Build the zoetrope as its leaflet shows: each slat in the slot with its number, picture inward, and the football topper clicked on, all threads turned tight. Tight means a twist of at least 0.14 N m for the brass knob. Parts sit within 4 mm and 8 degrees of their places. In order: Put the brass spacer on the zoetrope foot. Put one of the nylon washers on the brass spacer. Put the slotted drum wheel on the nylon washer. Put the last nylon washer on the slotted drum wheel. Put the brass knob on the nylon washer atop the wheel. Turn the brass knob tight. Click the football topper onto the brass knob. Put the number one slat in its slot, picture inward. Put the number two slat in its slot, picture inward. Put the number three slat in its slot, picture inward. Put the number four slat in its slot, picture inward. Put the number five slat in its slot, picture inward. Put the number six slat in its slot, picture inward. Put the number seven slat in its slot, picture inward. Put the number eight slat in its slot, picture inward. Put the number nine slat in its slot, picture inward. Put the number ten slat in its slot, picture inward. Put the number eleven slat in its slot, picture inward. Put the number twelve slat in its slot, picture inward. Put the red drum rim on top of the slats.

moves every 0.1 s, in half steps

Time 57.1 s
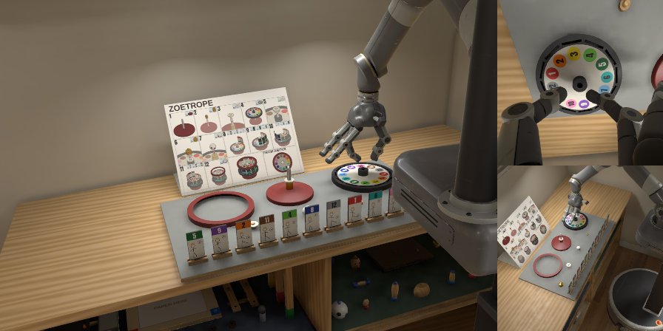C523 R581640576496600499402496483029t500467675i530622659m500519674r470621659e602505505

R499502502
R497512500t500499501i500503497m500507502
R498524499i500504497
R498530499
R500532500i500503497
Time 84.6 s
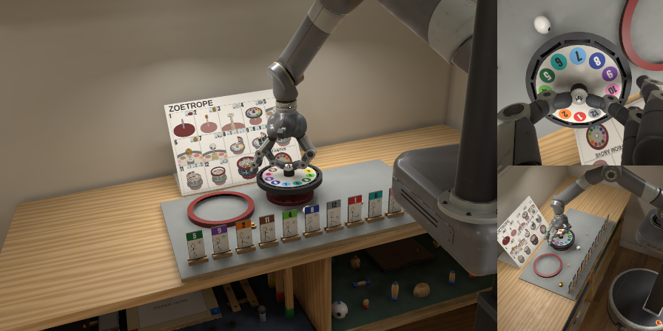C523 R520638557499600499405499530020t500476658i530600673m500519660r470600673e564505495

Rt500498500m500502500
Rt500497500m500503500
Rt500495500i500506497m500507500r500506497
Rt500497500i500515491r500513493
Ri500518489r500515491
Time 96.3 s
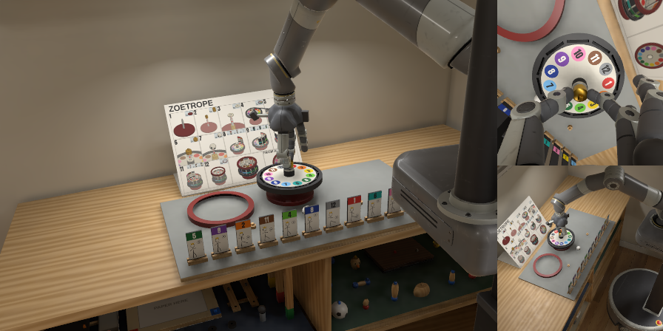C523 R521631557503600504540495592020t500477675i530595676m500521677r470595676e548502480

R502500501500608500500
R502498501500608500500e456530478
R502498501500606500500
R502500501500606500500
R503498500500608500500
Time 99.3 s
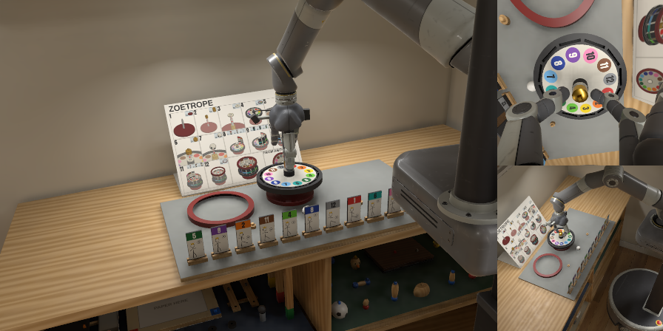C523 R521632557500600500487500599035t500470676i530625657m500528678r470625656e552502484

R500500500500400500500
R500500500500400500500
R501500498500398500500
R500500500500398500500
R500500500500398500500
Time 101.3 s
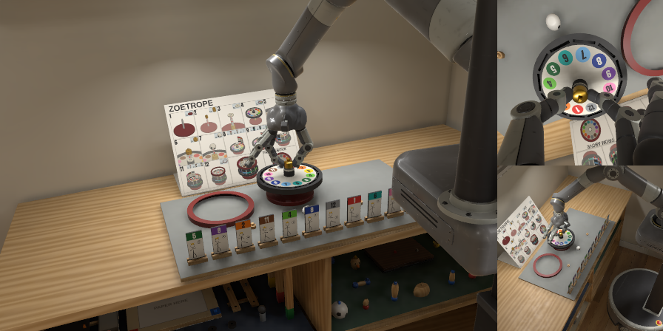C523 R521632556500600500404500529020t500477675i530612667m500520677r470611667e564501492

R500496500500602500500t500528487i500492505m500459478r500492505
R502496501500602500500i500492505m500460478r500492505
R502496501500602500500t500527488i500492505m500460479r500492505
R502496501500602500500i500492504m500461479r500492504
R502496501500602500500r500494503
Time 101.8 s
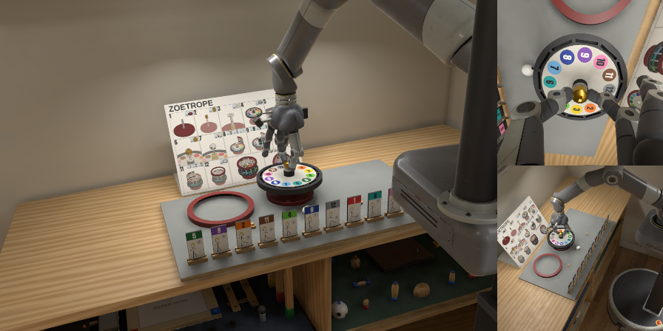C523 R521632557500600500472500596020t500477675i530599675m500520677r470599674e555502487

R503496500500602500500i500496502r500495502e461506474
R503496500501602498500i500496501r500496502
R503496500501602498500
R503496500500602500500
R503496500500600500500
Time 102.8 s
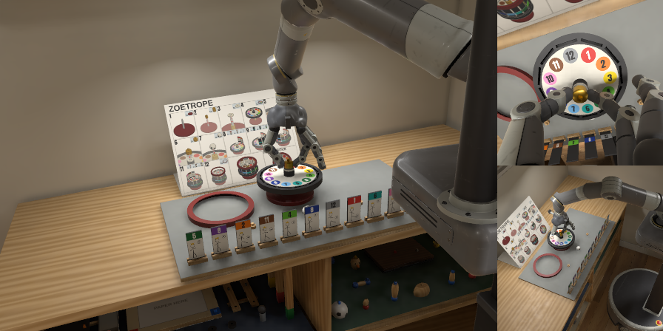C523 R521632557500600500599500486020t500477675i530594676m500520677r470594677e537510475

R503496497500602500500
R503496497500598500500t500522491m500468485
R501496496500582500500t500509497m500487496
R500496497500560500500t500499500m500501500
R500498497498532499500t500498500m500502500
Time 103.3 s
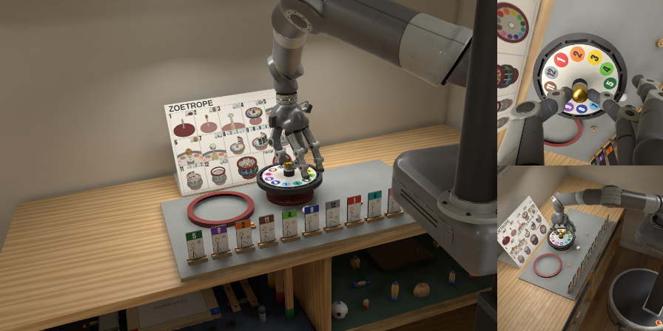C523 R521632557500600500562500422024t500475676i530594676m500522678r470594677e530516470

Rt500497499m500503499
R501500498500500500500t500497499m500503499
Rt500497500i500504498m500503500r500504498
R501500498500498500500t500498500
R500500500500480500500i500510496m500502501r500509495
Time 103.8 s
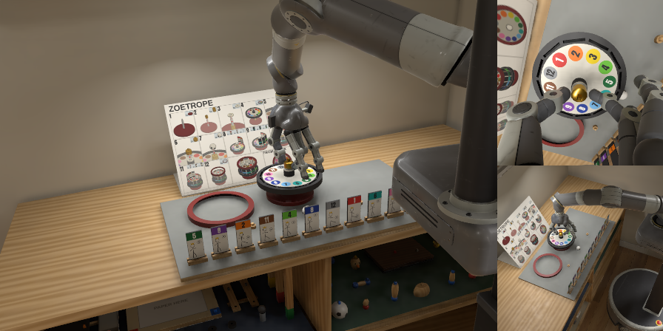C523 R521632556500600500563500423031t500471675i530597674m500525677r470598675e529516470

R502500501500456500500t500499501i500514493m500502501r500516491
R502498501500430500500t500499501i500520488m500502501r500516490
R500500500500408500500t500499501i500516489r500516489
R502500501500398500500t500499500i500513490m500502500r500513490
R502500501500398500500i500508494
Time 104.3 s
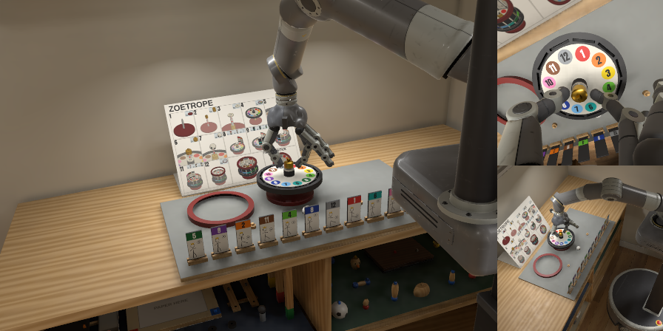C523 R521632557500600500600500491035t500470676i530621660m500528678r470620661e536510474

R500498500500398500500i500505496m500501500r500506495e528480519
R500498500500398500500
R500500500500398500500i500501499
R500500500500398500500
R500498500500398500500
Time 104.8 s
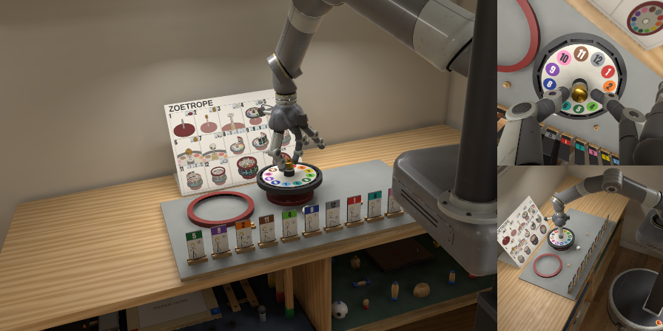C523 R521632557500600501561499579036t500470676i530624657m500529678r470624657e544505480

R500498500500398500500
R500500500500398500500
R500500500498398499500
R500500500498398499500
R500498500499398502500
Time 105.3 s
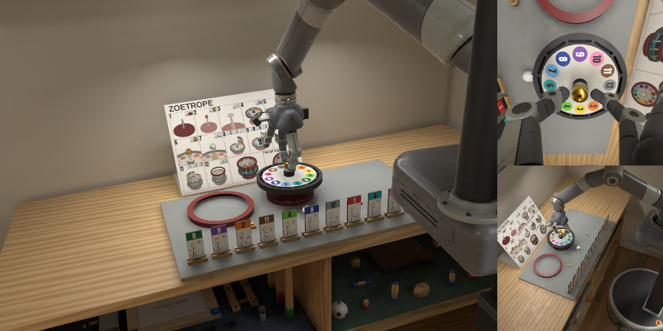C523 R521632557500600500466500594036t500470676i530625657m500529678r470624657e554502486

R500498500499398502500
R500500500500398500500
R498502499500398500500e524500515
R501500498500398500500
R501500498500398500500
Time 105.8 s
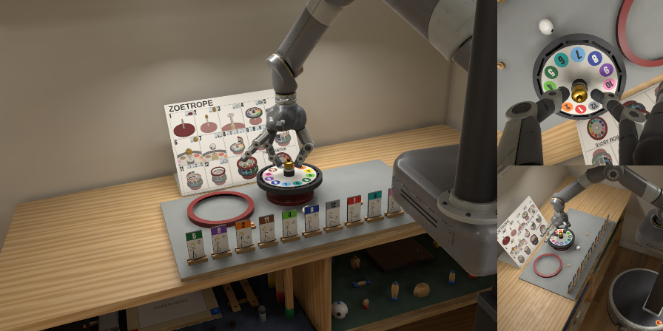C523 R521632557500600500402500522036t500470676i530625657m500529678r470624657e562501491

R501500498500398500500
R500500500500398500500
R500500500500400500500t500503500m500497500
R501500498500418500500t500505500m500495500
R501500498500442500500m500495500
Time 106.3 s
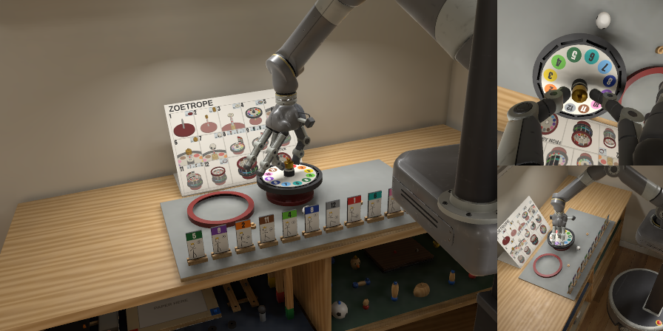C523 R521632556500600500421500438030t500472676i530625657m500525678r470624657e571502496

R500500500500468500500t500504500m500495500
R500500500500492500500t500501500m500499500
R497498500500520500500t500507498i500497502m500489496r500498502
R499498502500544500500t500519492i500493506m500472487r500495505
R500500500500570500500t500530486i500493506m500457476r500493506
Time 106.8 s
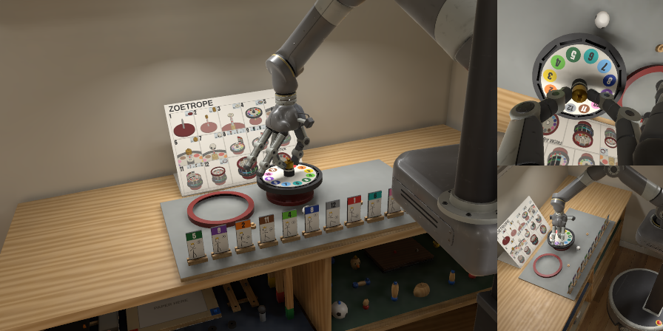C523 R521632556500600500413500450021t500476675i530620660m500520677r470622660e570502496

R500498500500592500500t500532484i500492506m500456473r500492506
R500496500500602500500t500532485i500492506m500455474r500492506
R500496500500604500500i500492506r500492506
R500496500500602500500i500492505r500492505
R500496500500602500500t500531485i500492505r500492505e464498477
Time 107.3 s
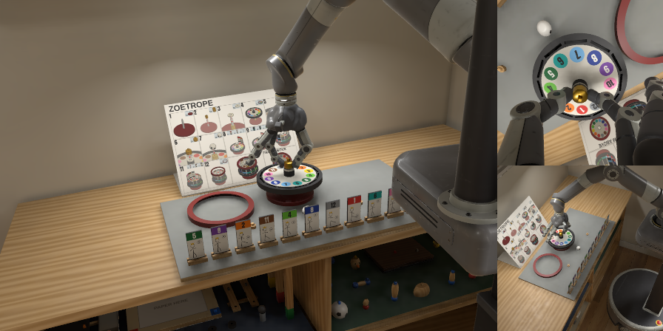C523 R521632557500600500411500545020t500477675i530608669m500520676r470609669e563501492

R502496501500602500500i500492505r500492505
R502496501500604500500i500492505r500492505
R502496501500604500500i500492504m500456474r500492504
R502496501501602498500
R503496500501602498500
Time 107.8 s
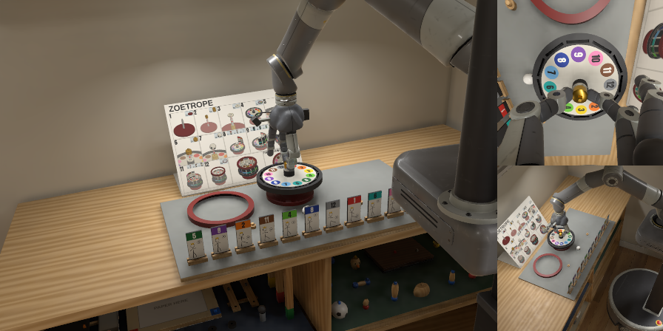C523 R521633557500600500490500599020t500477674i530597675m500520676r470598675e553502486

R503496500500602500500t500530486i500497501m500456475r500496501
R503496500500602500500
R503496500500602500500
R503496500500602500500
R501496498500602500500
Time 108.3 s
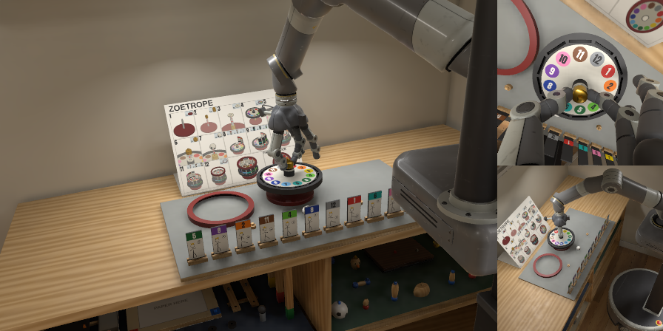C523 R521633557500600500578500562020t500477675i530595676m500520676r470594676e544505480

R503496497500602500500
R503496497500602500500e463520476
R503496497500604500500
R503496497500604500500
R501496498500602500500
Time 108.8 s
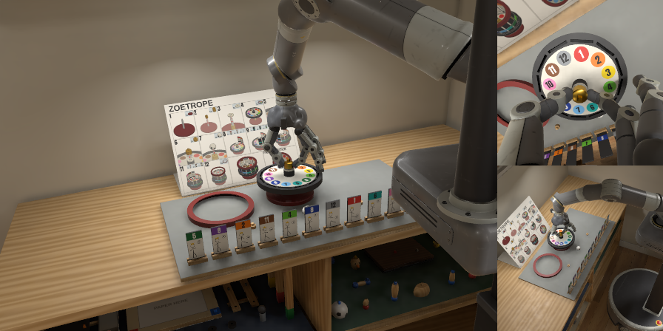C523 R521633557500600500594500467020t500477675i530595676m500520676r470594676e535511474

R501496498500600500500t500525489m500464482
R501496498500582500500t500510497m500485495
R501496498500558500500t500499500m500501500
R501498498500532500500t500498500m500501500
Rt500497499m500502499
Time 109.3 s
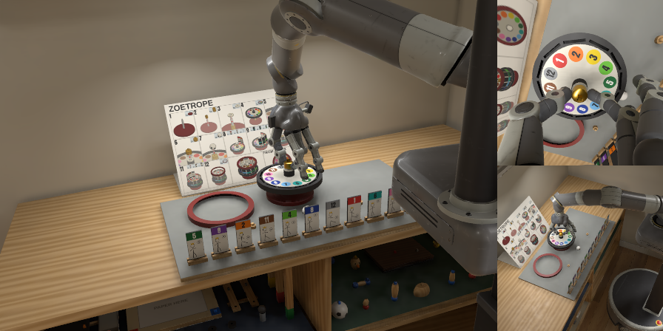C523 R521632557500600500561500421025t500474675i530595676m500522677r470594676e529516470

Rt500497499m500502499
R501498498500500500500i500502499m500503500r500502499
Rt500498500
R500500500500498500500t500499501i500513493m500503501r500513494
R500502500500480500500t500499501i500517491m500503501r500520489
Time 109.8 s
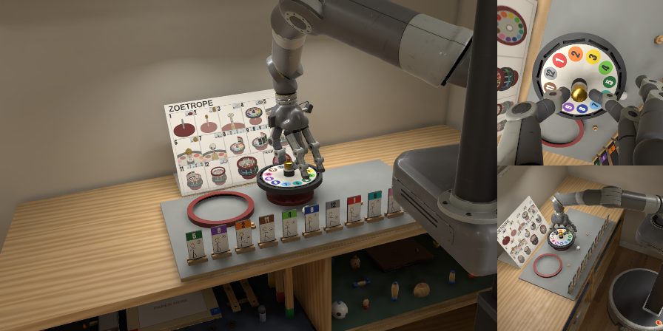C523 R521632556500600500563500423031t500471675i530602672m500526677r470602673e529516470

R500500500500458500500t500499501i500516490m500503501
R502498501500432500500t500499501i500515489r500515489
R500500500500410500500i500512490r500512491
R500500500500400500500t500499500i500509493r500509493
R500500500500400500500r500505496
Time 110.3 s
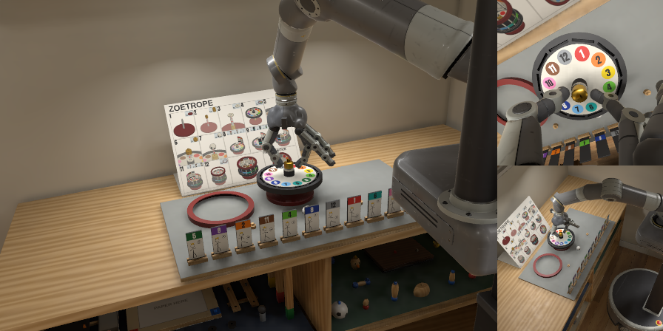C523 R521632557500600500599500489035t500470676i530623658m500528678r470623658e535510474

R500498500500400500500i500503498
R500498500499400502500
R502498501499400502500e530486521
R502500501500400500500
R500500500500400500500
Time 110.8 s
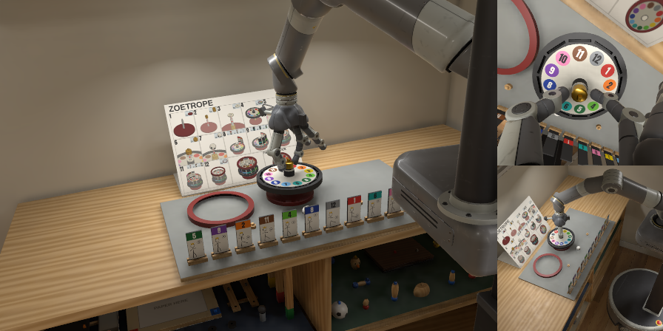C523 R521632557500600500564500577035t500469676i530625657m500528678r470624657e544505480

R500500500500402500500
R500500500500400500500
R498500499500400500500
R500498500500402500500
R500498500500400500500
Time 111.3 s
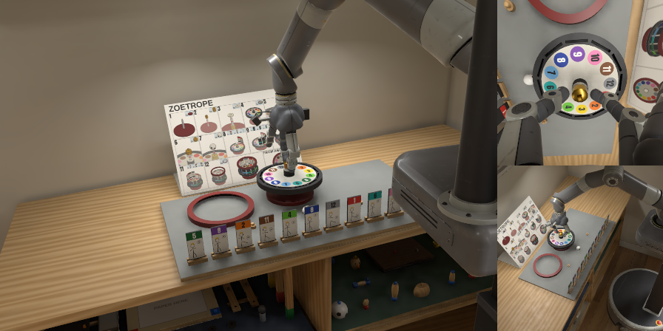C523 R521632557500600500473500596035t500469676i530625657m500528678r470624657e553502486

R500500500500400500500
R500500500498400499500
R500500500498402499500
R500500500500402500500
R500500497500400500500
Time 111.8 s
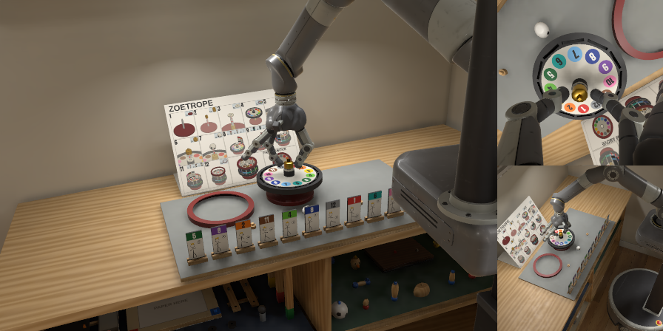C523 R521632557500600500405500531035t500469676i530625657m500528678r470624657e562501491

R500500497500402500500t500503500m500497500
R500500500500420500500t500505500m500495500
R500500500500442500500
R500500500500470500500t500505500m500495500
Rt500501500m500496500
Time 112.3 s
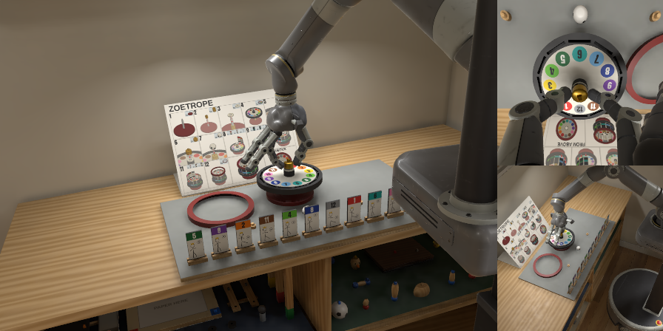C523 R521632557500600501403500475026t500474676i530625657m500523678r470624657e568502494

R500500500499520502500t500507498i500498502m500488496r500498501
R500500500499544502500t500520492i500493506m500470486r500494505
R500500500500568500500t500531485i500493506m500456474r500492506
R500498500500590500500t500529487i500492506m500459477r500492506
R500496500500600500500i500492506m500459477r500492506e463498478
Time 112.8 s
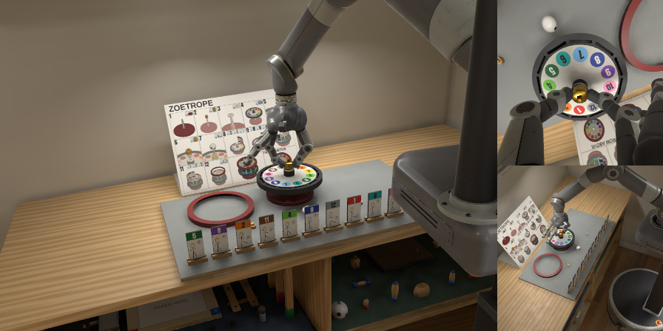C523 R521633557500600500406500535020t500477675i530616664m500520677r470615664e564502492

R500496500500600500500i500492506r500492505
R500496500500600500500i500492505r500492505
R502496501500600500500i500492505m500459478r500492505
R502496501500600500500t500527488i500492505r500492505
R502496501500600500500i500492505m500460478r500492504
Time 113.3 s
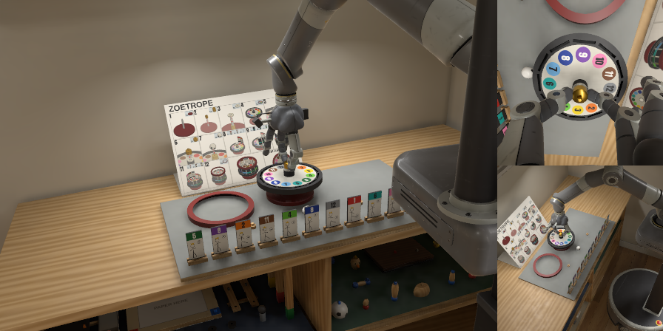C523 R521633557500600500477500597020t500477675i530604672m500520677r470604672e555502487

R503496500500600500500i500493504r500492504
R503496500501600498500i500496502r500493504
R503496500501600498500i500498501
R503496500500600500500i500498501r500497502
R503496500500600500500
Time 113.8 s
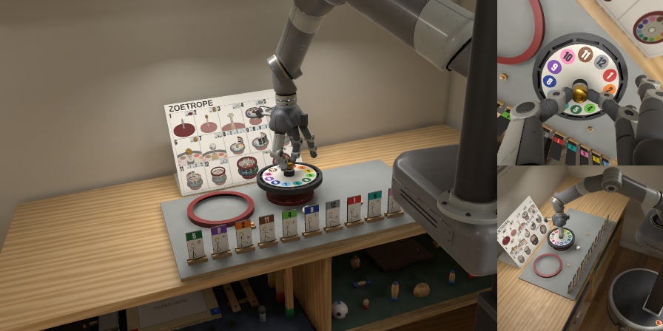C523 R521633557500600500568500574020t500477675i530599675m500520677r470595676e546505481

R501496498500600500500
R503496497500600500500
R503496497500600500500e463520473
R503496497500600500500
R503496497501600498500
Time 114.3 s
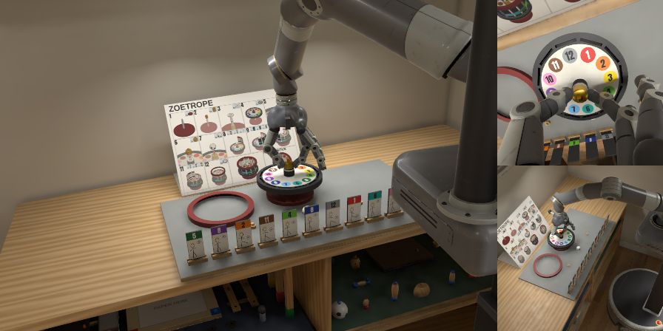C523 R521633557500600500599500485020t500476675i530598675m500520677r470595676e536510475

R501496498500600500500
R501496498500598500500t500522491i500499500m500467484
R501496498500580500500t500508497m500487495
R500496497500558500500t500499500i500501500m500501500
R501498498500532500500t500498500i500501500m500502500
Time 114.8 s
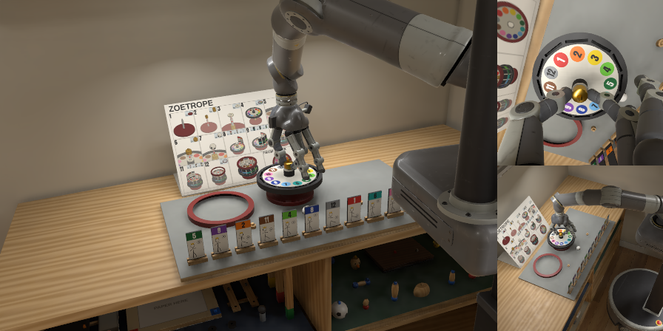C523 R521633557500600500563500422024t500475675i530598675m500522678r470595676e529516470

R501498498t500497500m500502500
Rt500497500m500503500
Rt500497500
hold
R500500500500498500500t500499500i500512493m500503500r500513493
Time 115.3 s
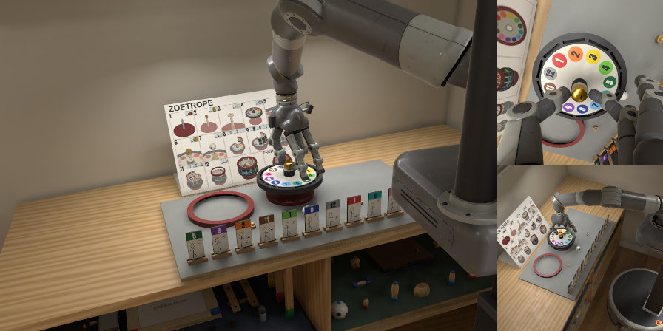C523 R521632556500600500561500421031t500471675i530598675m500525678r470595676e529516470

R500500500500480500500t500499500i500515491m500503500r500517491
R500500500500458500500i500515490r500517490
R502500501500430500500i500513491r500516489
R502500501500408500500i500512490m500501500r500513490
R502498501500400500500t500499500i500509492r500510492
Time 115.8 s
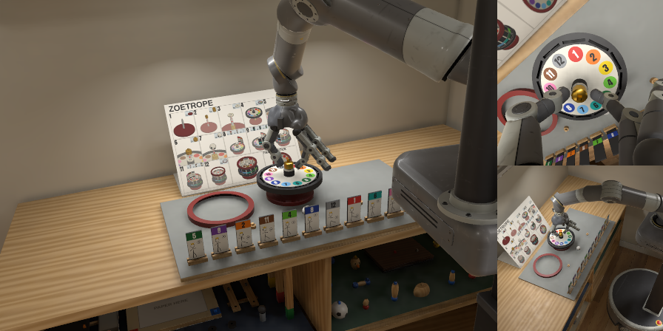C523 R521632557500600500596500471034t500470675i530620661m500528678r470621661e534512473

R500498500500400500500i500505496
R500500500500400500500i500503497
R500500500500400500500r500501499
R500498500500398500500i500505496
R500498500500398500500i500505496
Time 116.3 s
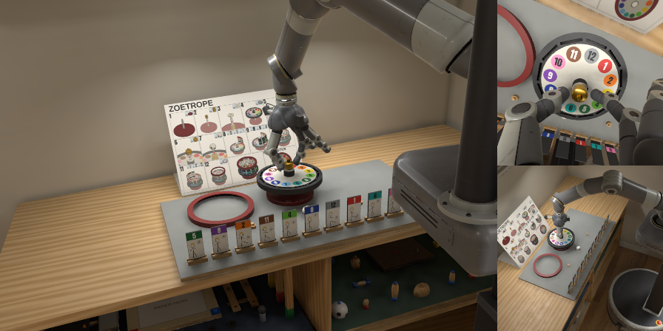C523 R521632557500600500577500564035t500470675i530620661m500528678r470623658e543506479

R500500500500400500500r500502498
R500500500500400500500i500504496r500502498
R500498500500400500500i500502498
R500500500498400499500
R500500500498400499500r500503497e525496520
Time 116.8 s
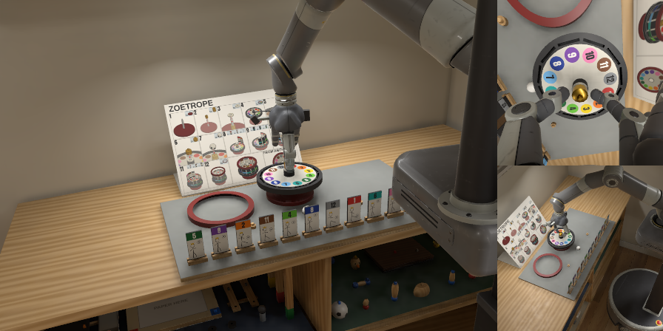C523 R521632557501600500489500599035t500470675i530624657m500528678r470622659e552503485

R500500500500400500500
R500500500500398500500
R501500498499400502500
R500500500499400502500
R500500500500400500500
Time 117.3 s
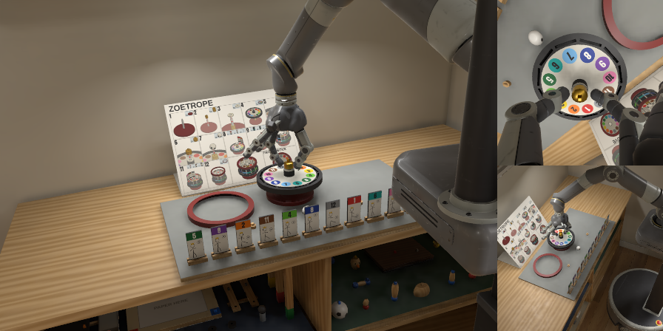C523 R521632557500600500411500546035t500470675i530625657m500528678r470622659e561501491

R500500500500400500500
R501500498500402500500t500502500m500497500r500502498
R501500498500418500500t500504500m500496500
R500498500500442500500m500496500
R500500500500470500500t500504500m500496500
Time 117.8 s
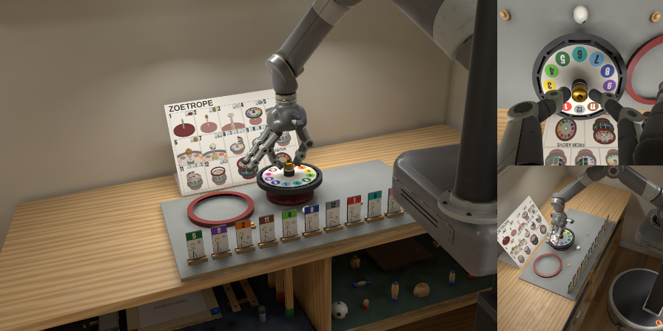C523 R521632557500600500404500473029t500473675i530625657m500525678r470621660e568502495

Rt500504500m500496500
R500500500500520500500m500496500
R500500500500544500500t500509497i500497502m500485494r500502498
R498500499500570500500t500521492i500493506m500467484r500498501e472498484
R500500500500592500500t500532485i500493506m500453472r500495504
